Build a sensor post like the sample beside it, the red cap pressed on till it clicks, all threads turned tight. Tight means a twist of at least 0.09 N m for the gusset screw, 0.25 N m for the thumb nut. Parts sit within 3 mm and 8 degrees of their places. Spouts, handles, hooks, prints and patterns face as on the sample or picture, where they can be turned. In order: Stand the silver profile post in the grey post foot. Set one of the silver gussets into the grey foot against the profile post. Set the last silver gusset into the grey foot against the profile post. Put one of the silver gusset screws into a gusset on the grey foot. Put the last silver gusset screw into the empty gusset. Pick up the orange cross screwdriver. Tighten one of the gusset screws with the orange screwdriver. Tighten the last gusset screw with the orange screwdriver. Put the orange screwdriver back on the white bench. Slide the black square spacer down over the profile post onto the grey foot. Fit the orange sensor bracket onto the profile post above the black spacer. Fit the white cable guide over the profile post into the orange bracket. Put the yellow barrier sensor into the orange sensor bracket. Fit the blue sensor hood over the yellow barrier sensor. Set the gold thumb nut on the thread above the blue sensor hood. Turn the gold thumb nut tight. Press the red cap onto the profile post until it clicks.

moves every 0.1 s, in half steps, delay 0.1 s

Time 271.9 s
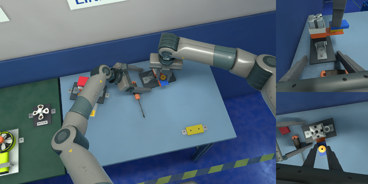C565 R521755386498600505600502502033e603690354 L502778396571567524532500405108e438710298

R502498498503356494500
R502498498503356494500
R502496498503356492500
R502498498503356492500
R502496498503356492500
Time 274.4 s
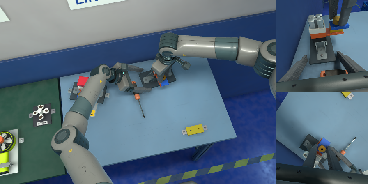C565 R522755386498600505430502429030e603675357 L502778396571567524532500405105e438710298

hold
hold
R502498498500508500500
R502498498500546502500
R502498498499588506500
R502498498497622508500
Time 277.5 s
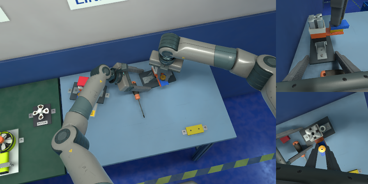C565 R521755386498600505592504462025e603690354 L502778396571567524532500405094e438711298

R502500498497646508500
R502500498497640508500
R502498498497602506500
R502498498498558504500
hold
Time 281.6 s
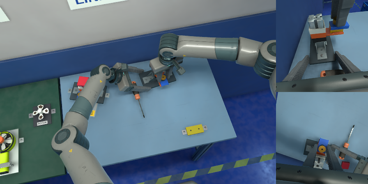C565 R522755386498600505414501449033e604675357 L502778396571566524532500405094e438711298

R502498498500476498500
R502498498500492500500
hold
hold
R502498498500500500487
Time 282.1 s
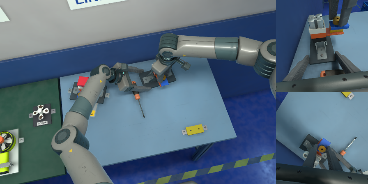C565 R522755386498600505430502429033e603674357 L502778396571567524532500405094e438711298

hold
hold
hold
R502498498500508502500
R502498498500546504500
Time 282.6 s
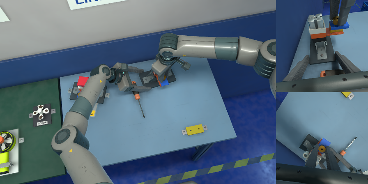C565 R522755386498600505430502429025e603674357 L502778396571567524532500405094e438711298

R502498498497588506500
R502498498497622506500
R502498498497638508500
R502498498497644508500
R502498498497646508500e496524496
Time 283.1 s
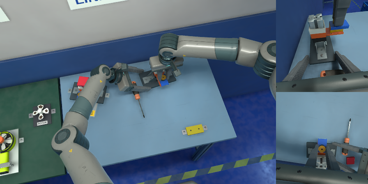C565 R522755386498600505401499487025e604675357 L502778396571567524532500405094e438711298

R502498498497648508500
R502498498497648508500
R502500498497648508500
R502498498497648510500
R502498498497648510500
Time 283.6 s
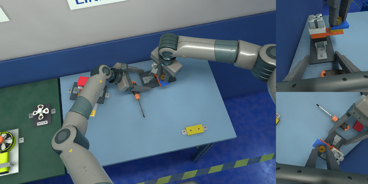C565 R522755386498600505436495577025e604679356 L502778396571566524532500405094e438710298

R502498498497648510500
R502500498497648508500
R502500498497646508500
R502498498497646508500
R502498498497648508500
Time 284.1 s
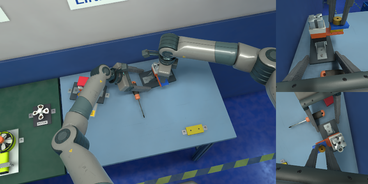C565 R522755386498600505532496595025e604683355 L502778396571566524532500405094e438710298

R502498498497648508500
R502498498497644508500
R502498498497618508500
R502498498497588506500
R502498498500564504500
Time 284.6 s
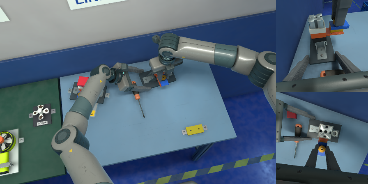C565 R522755386498600505595500530025e604687355 L502778396571566524532500405094e438710298

R502498498500554502500
R502498498500550502500
R502498498500554504500
R502498498497578506500
R502498498497608506500
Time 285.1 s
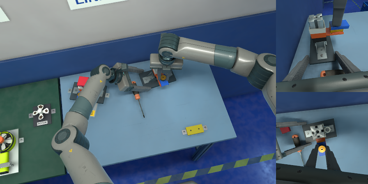C565 R522756386498600505600502491025e603689354 L502778396571566524532500405094e438710298

R502500498497630508500
R502500498497642508500
R502500498497646508500
R502498498497640508500
R502498498497602506500
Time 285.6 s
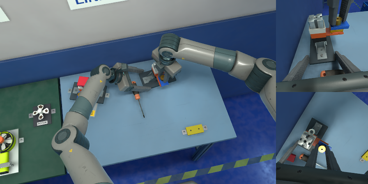C565 R522756386498600505555506417025e603693353 L502778396571566524532500405094e438710298

hold
R500498498500524502500
hold
hold
hold
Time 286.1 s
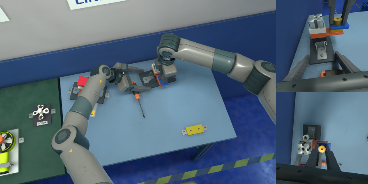C565 R522756386498600505523506403025e602696352 L502778396571566524532500405094e438710298

R502498498500500500510
R502498498500500500508
hold
hold
R502498498500494500500
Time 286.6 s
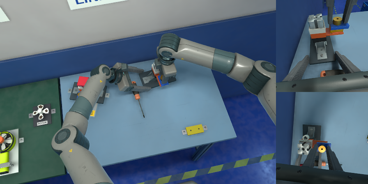C565 R522756386498600505523505403033e602696352 L502778396571566524532500405094e438710298

R502498498502456498500
R502498498502412496500
R502498498503376494500
R502498498503360492500
R502498498503356492500
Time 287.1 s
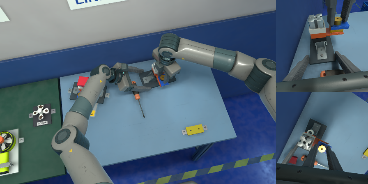C565 R522756386498600505564505424033e603694352 L502778396571566524532500405094e438710298

R502498498503354492500
R502498498503354492500
R502498498503352492500
R502498498503352492500
R502498498503352492500
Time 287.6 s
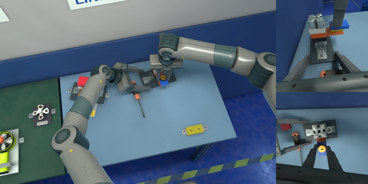C565 R521756386498600505599501514033e603688354 L502778396571566524532500405094e438710298

R502498498503352494500
R502498498503352494500
R502496498503354492500
R502496498503354492500
R502498498503354492500
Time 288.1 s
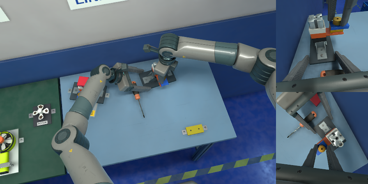C565 R522756386498600505541496591033e604683355 L502778396571566524532500405094e438710298

R502498498503352492500
R502498498503352494500
R502498498503352492500
R502498496503352492500
R502498498503352492500
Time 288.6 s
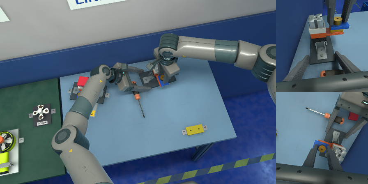C565 R522756386498600505444495583033e604679356 L502778396571566524532500405094e438710298

R500498498503352492500
R502498498503354492500
R502498498503354492500
R502498498503352492500
R502498498503352492500
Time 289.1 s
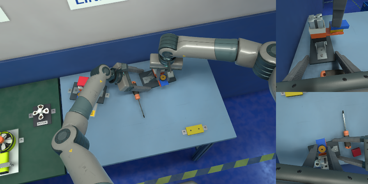C565 R522756386498600505400498496033e603676357 L502778396571566524532500405094e438710298

R502498498503360492500
R502498498503398494500
R502498498502442498500
hold
R502498498500492500500
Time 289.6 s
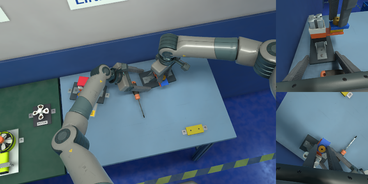C565 R521756386498600505429502430033e603674357 L502778396571566524532500405094e438710298

hold
hold
hold
R502498498500500500487
hold
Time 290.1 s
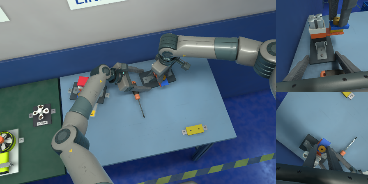C565 R521756386498600505430502428028e603674357 L502778396571566524532500405094e438710298

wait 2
R502498498500508500500
R502498498500546502500
R502498498499588506500
R502498498497622508500
R502498498497638508500
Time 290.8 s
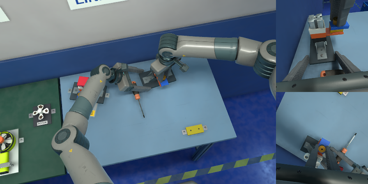C565 R521756386498600505418502443025e603675357 L502778396571566524532500405094e438710298

R502498498497644508500
R502498498497648508500
R502498498497648508500e498524496
R502498498497648508500
R502498498497648508500
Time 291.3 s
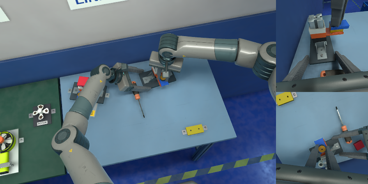C565 R522756386498600505407496536025e603677356 L502778396571566524532500405094e438710298

R502498498497648508500
R502498498497648510500
R502498498497648510500
R502498498497648508500
R502498498497646508500
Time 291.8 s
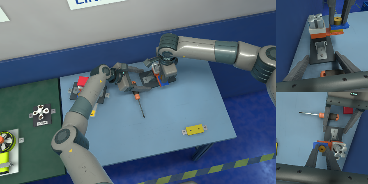C565 R522756386498600505482495598025e604681356 L502778396571566524532500405094e438711298

R502498498497646508500
R502498498497648508500
R502498498497648508500
R502498498497648508500
R502498498497648508500
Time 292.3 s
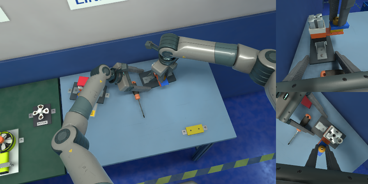C565 R522756386498600505574498567025e604685355 L502778396571566524532500405094e438711298

R502498498497648508500
R502498498497648508500
R502498498497648508500
R502498498497648508500
R502498498497648508500e489536487
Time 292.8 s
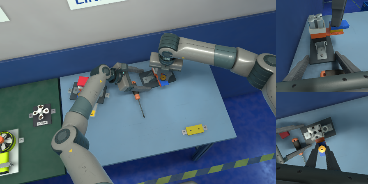C565 R522756386498600505596503473025e603690354 L502778396571566524532500405094e438711298

R502498498497646508500
R502498498497640508500
R502498498499602506500
R502498498500560504500
hold
